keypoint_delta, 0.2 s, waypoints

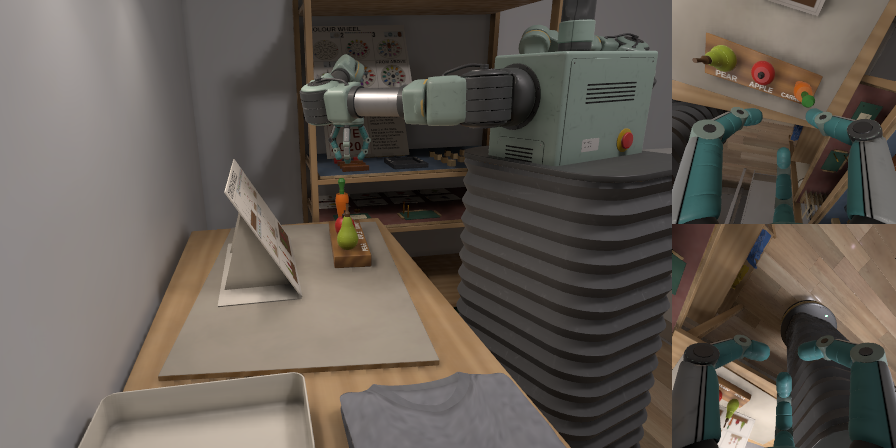R 563 167 1416, 0 100 0, 30 0 -95, 35, tips 0 -26 132, 22 13 132, -22 13 133. L 32 232 1383, 0 100 1, -79 -1 61, 57, tips 0 37 146, 31 -18 147, -31 -19 147. Base. Camera 1306, -1 30 95, 100 3 0

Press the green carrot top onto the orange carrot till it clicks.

R499500500502500495500500504t500501500i501499500m500500500 L523491459496501503503500497t500500500i500500500m500500500 B500500500
